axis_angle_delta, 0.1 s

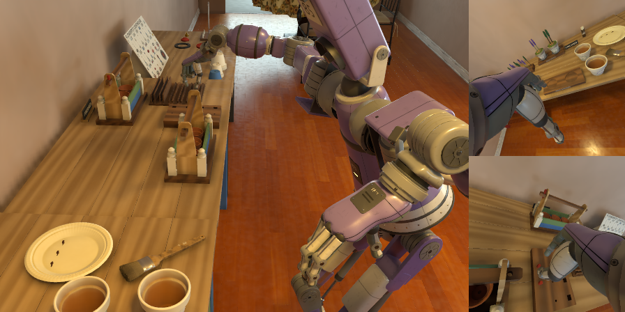R 352 -708 1007, 8 9 -99, 70 -72 -1, 16, tips 16 25 124, 16 68 125, 6 43 73, -10 40 65. L 342 442 1192, 0 0 -100, -100 0 0, 96, tips 15 12 123, 21 -106 124, 4 -106 125, -13 -107 122. Base. Camera 629 852 1663, -24 -82 -53, -96 27 1

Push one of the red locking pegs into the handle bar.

right position: 0.6 -3.2 -4.4; rotation: 0.11 -0.19 -0.97 9.2; gripper: 1.4; thumb: 0.0 0.2 0.0; index: 0.0 -0.3 0.0; middle: 0.0 0.0 0.2; ring: 0.0 0.0 0.1
left position: 0.0 0.0 0.0
base: 0.0 0.0 0.0
